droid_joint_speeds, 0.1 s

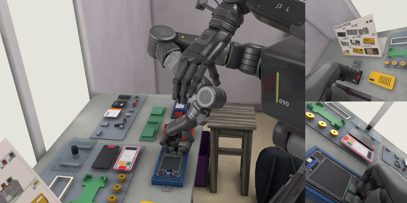R joints 115 40 -118 134 62 -96 141, 402 -196 25, 6 3 -100, 70 -71 2, 3, tips 18 35 103, 18 63 105, 6 43 74, -10 40 66, -21 39 59. L joints 133 15 -84 87 89 -96 72, 474 -4 344, 0 0 -100, -100 0 0, 96, tips 15 12 123, 21 -106 124, 4 -106 125, -13 -107 122, -28 -104 102. Torso joints 217. Base. Camera 915 528 660, -46 -77 -45, -84 54 -7

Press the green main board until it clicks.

[-0.02, 0.00, 0.04, 0.03, 0.00, -0.05, 0.02, 1.00, 0.000, 0.013, -0.014, 0.000, -0.026, -0.014, 0.000, 0.000, 0.000, 0.000, 0.000, 0.000, 0.010, 0.000, -0.013, 0.01, 0.02, 0.01, 0.05, 0.01, -0.01, 0.03, 0.00, 0.000, 0.000, 0.000, 0.000, 0.000, 0.000, 0.000, 0.000, 0.000, 0.000, 0.000, 0.000, 0.000, 0.000, 0.000, 0.001, 0.000, 0.000, 0.00]
